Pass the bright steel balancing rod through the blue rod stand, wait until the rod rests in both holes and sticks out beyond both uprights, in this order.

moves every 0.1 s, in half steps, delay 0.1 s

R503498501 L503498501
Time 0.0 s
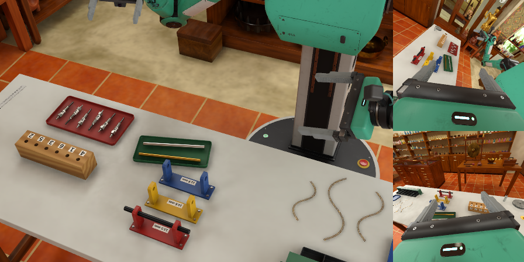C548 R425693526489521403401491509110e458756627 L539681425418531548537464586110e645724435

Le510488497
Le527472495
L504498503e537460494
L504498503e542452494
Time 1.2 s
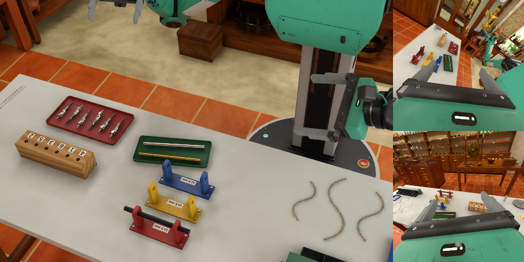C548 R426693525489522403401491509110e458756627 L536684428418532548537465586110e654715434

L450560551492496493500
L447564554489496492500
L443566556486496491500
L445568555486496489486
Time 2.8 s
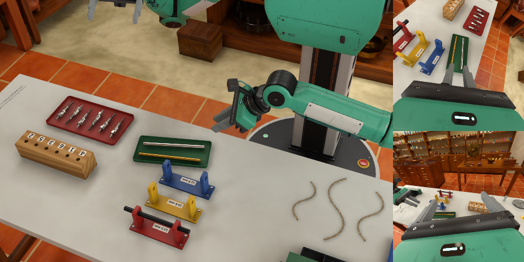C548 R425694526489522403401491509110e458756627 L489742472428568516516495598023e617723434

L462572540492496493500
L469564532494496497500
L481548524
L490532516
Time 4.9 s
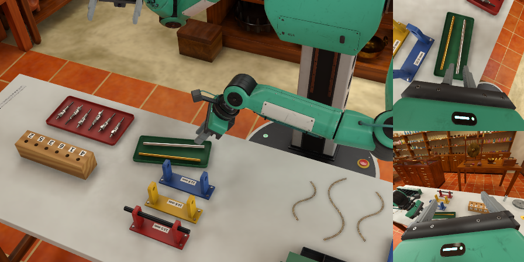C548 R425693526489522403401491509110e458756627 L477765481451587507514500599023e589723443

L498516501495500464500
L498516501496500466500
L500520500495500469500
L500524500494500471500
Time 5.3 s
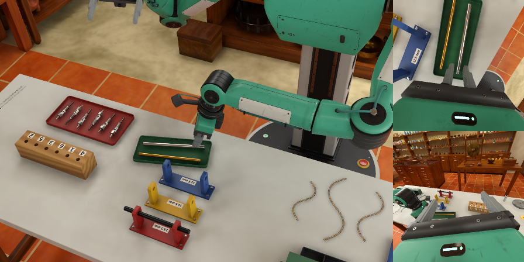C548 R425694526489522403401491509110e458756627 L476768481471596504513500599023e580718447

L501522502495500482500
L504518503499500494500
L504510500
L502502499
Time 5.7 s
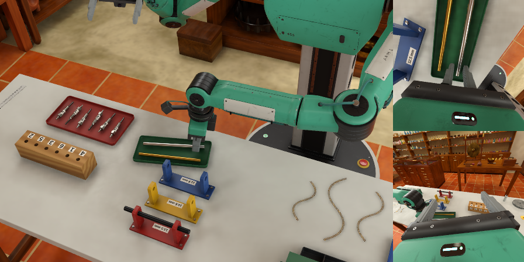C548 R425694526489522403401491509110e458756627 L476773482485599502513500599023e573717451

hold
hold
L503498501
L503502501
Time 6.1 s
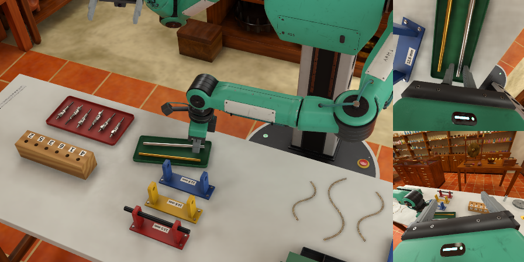C548 R425694526489522403401491509110e458756627 L476774482485599502513500599023e573717451

L503506501
L503508501
L503506501
L503498501
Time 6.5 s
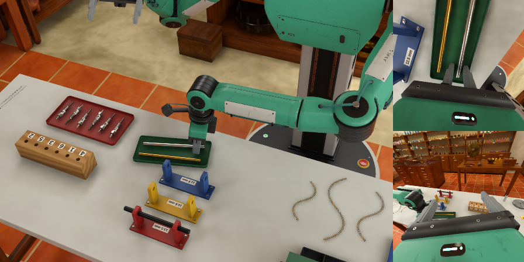C548 R425693526489522403401491509110e458756627 L476775482485599502513500599023e573718451

hold
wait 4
L503498501500500500477
hold
hold
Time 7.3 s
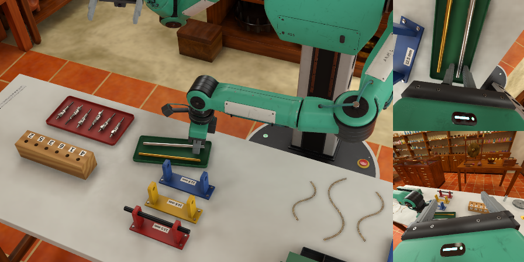C548 R425693526489522403401491509110e458756627 L476775482485599502513500599012e573718451

hold
hold
L503488501
L503472501
L501452502
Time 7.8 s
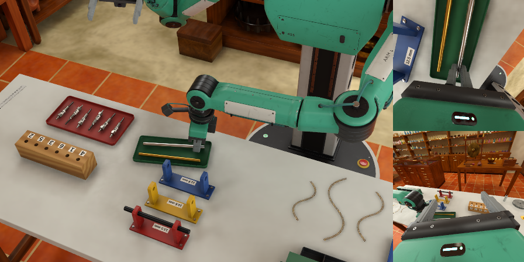C548 R425694526489522403401491509110e458756627 L476774482485599502513500599011e573718451

L501440502
L503454501
L503478501
hold
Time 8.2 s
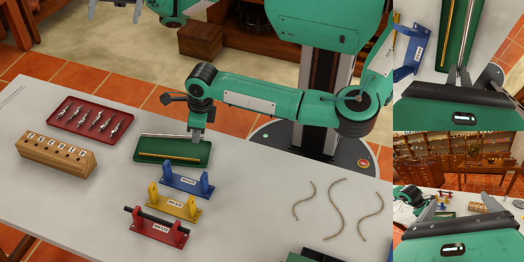C548 R425693526489522403401491509110e458756627 L476765482485599502513500599011e573713450

hold
L515496490497500504500
L529496478493502504500
L549498459488504504500
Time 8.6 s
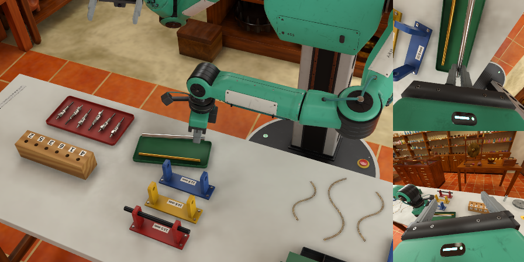C548 R425694526489522403401491509110e458756627 L478765480484599500513502599011e574712449

L561498448483508506500
L571498436478510509500
L573498433473512509500
L573498433471512508500
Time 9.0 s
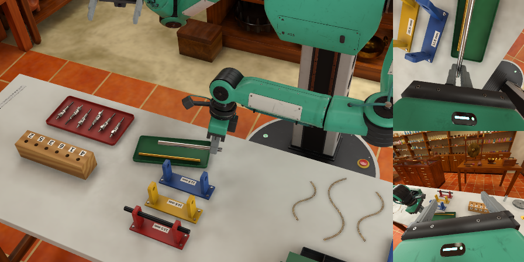C548 R425693525489522403401491509110e458756627 L491765468479597488519516597011e586710441

L568496436471514508500
L564496437471514508500
L564496436471512508500
L565494435472512510500
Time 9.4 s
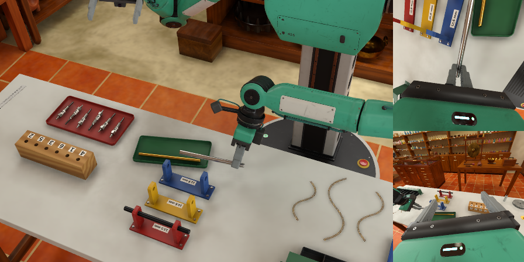C548 R425693526489522403401491509110e458756627 L506765453470590468527541587011e607705432

L569492433472512510500
L572490431471512508500
L572490429472512508500
L560492429479510507500
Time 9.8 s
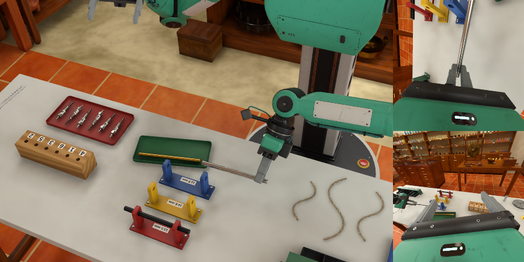C548 R425693526489522403401491509110e458756627 L519763440462580454531558576011e622703429

L541492431485506506500
L512494444
L487496462
L475496482
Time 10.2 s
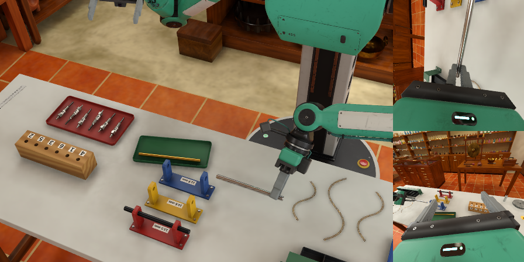C548 R425693526489522403401491509110e458756627 L524762425458575449532565569011e635702429

L476496497
L486496503
hold
L503498501499500503500
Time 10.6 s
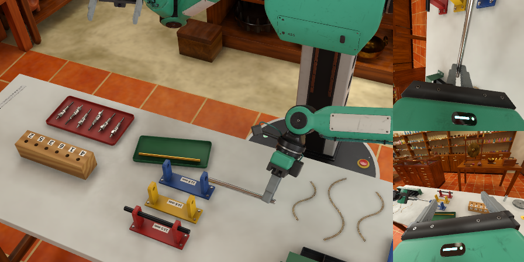C548 R425694526489522403401491509110e458756627 L520762425458575449532565569011e631702429

hold
hold
L500498504500500500500
L495500507
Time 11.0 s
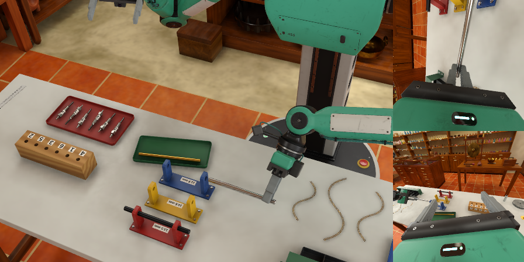C548 R425693526489522403401491509110e458756627 L520762425458574449532565569011e632702429

L491500509e482498500
L488498508
L484496508
L477496512
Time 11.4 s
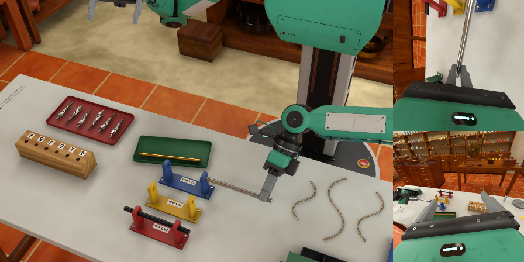C548 R425694526489522403401491509110e458756627 L518763426458575448532565569011e629702429

L464498518500500500500
L452498525
L445498528
L443498529
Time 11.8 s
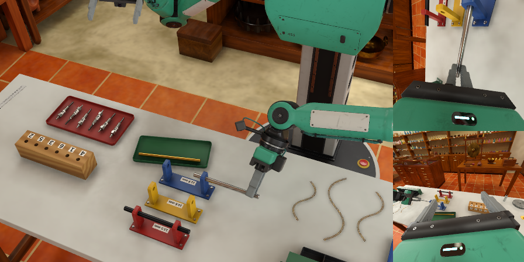C548 R425693526489522403401491509110e458756627 L509763430458575448532565569011e620703429

L445496528e434500512
L450498526
L461498520
L476498515
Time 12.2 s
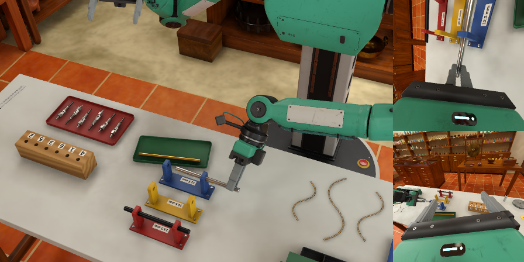C548 R425694526489522403401491509110e458756627 L497763436458575448532565569011e607704432

L490498507
hold
hold
hold
L499496503499498498500
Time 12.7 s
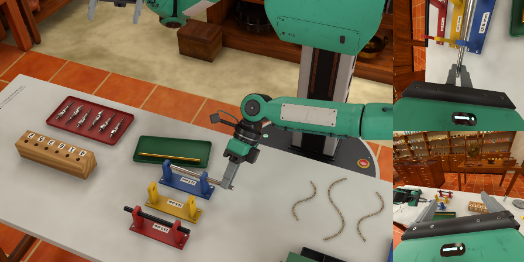C548 R425693526489522403401491509110e458756627 L495763437458575448532565569011e604704433

L497496506497498495500
L494496505498498496500
L492498506
L492498506
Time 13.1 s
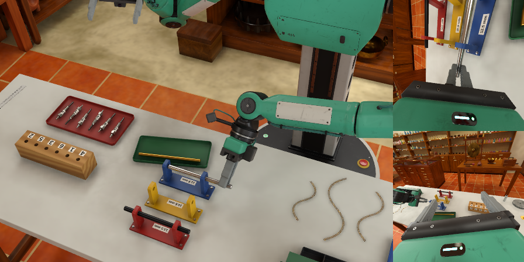C548 R425694526489522403401491509110e458756627 L494762438461575447532565569011e601704433

L492498506
L494498505
L497498504
hold
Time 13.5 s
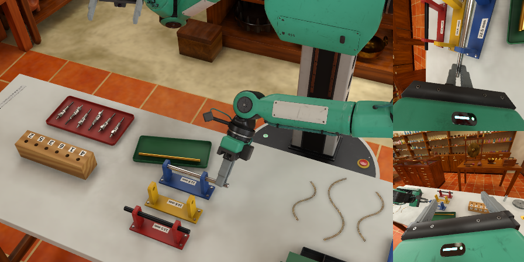C548 R425694526489522403401491509110e458756627 L492762439461575447532565569011e599704434

hold
L499498503
L494498505
L482498509
L473498514
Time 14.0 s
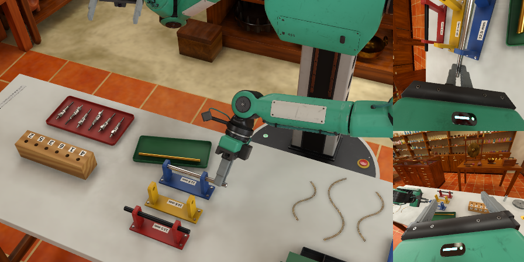C548 R425693526489522403401491509110e458756627 L490762439461575447532565569011e598704434

L473498514
L481498512
L492498506
hold
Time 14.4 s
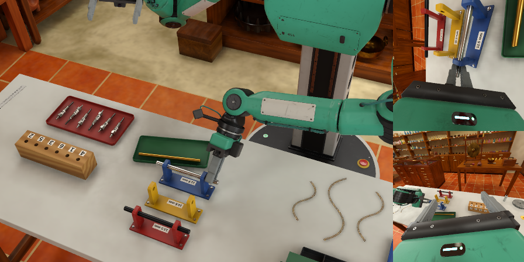C548 R425694526489522403401491509110e458756627 L485762442461575447532565569011e593705437

hold
hold
L503498501500500500519
hold
hold
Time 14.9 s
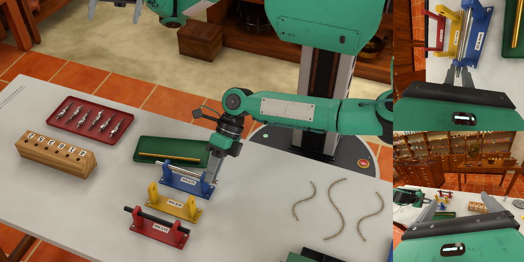C548 R425693526489522403401491509110e458756627 L485762442461575447532565569030e592705437

hold
L506492503
L515482508
L525470514
L535456516501502502500
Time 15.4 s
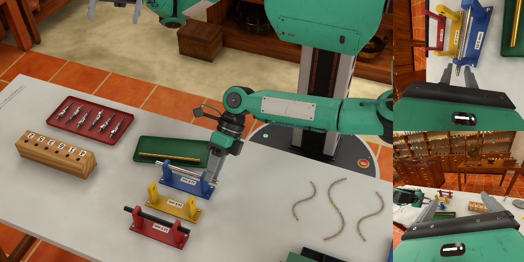C548 R425694526489522403401491509110e458756627 L487760443461575447532565569030e594703436

L543442514503506505514
L546432510505512513500
L543430505506516517519
L539438502508514516500
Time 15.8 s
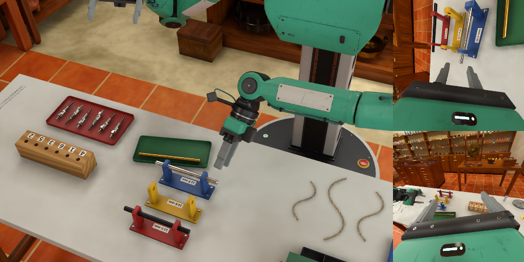C548 R425693526489521403401491509110e458756627 L495748445453574451532566568053e607698431

L530450501506512512500
L521464501504508507500
L512480501
L507492501501500502500
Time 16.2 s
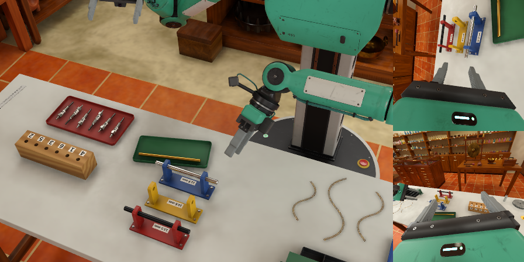C548 R425693526489522403401491509110e458756627 L500739445444571458532565568053e616696429

L503498501501500502503
L503498501
hold
hold
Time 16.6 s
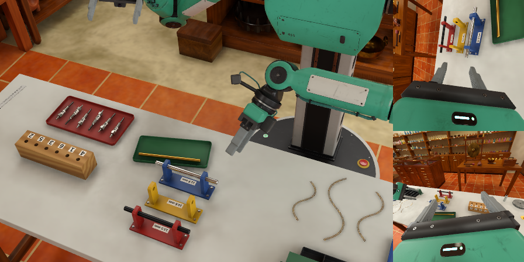C548 R425693525489522403401491509110e458756627 L501738445443571459532565569056e617696429

hold
hold
hold
L503500501
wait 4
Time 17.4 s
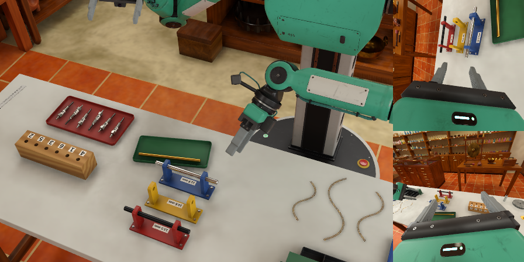C548 R425693526489522403401491509110e458756627 L501739445443571459532565569056e617696429

hold
hold
hold
hold
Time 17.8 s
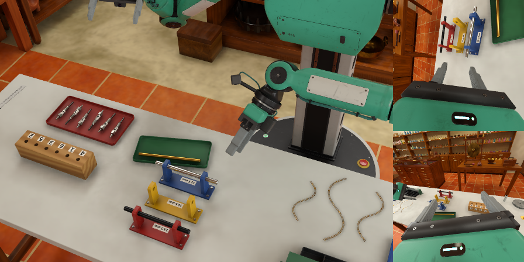C548 R425693526489522403401491509110e458756627 L501739445443571459532565569056e617696429

hold
hold
hold
hold
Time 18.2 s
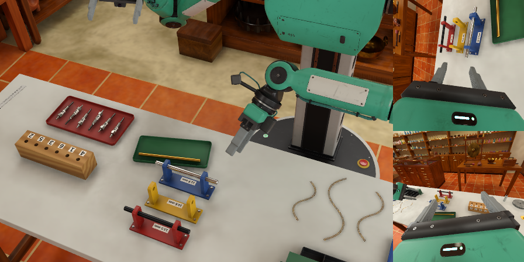C548 R425693526489522403401491509110e458756627 L501739445443571459532565569056e617696429

hold
hold
hold
hold
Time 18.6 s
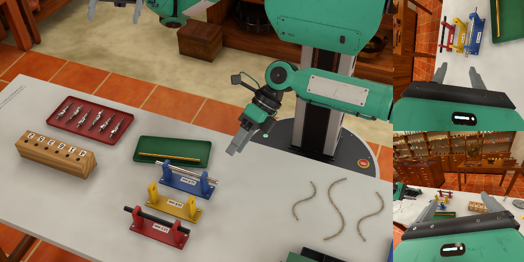C548 R425693526489522403401491509110e458756627 L501739445443571459532565569056e617696429

hold
hold
hold
hold
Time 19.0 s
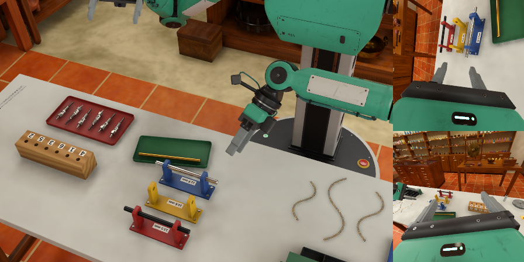C548 R425693526489522403401491509110e458756627 L501739445443571459532565569056e617696429

hold
hold
hold
hold
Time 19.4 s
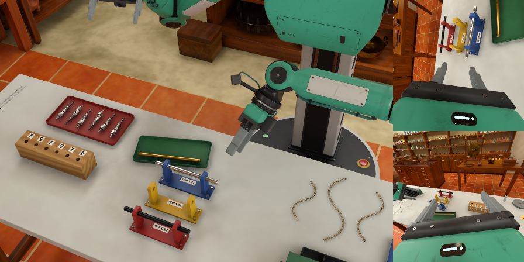C548 R425693526489522403401491509110e458756627 L501739445443571459532565569056e617696429

hold
hold
hold
hold
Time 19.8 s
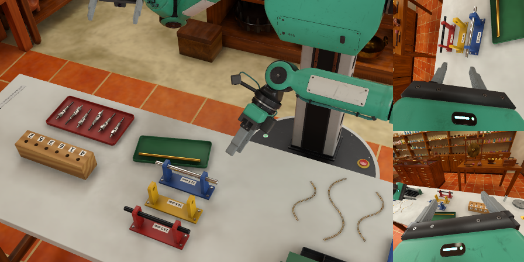C548 R425693526489522403401491509110e458756627 L501739445443571459532565569056e617696429

done
